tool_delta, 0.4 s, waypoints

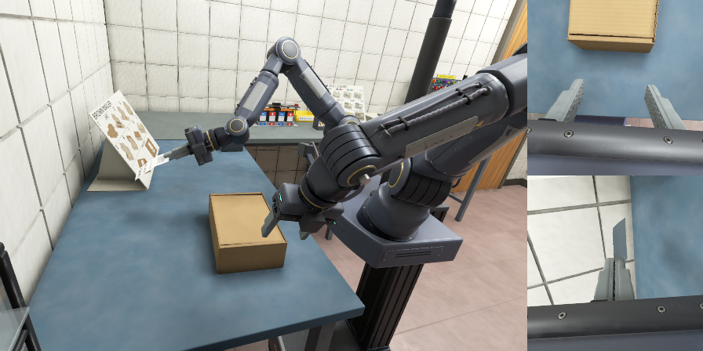R -252 342 810, -90 38 -24, 36 93 10, 0. L 78 334 467, -26 89 37, 95 17 25, 72. Base. Camera 516, 4 42 91, 99 -10 0

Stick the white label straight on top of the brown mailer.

R482497511504500500500 L500500500 B500500500
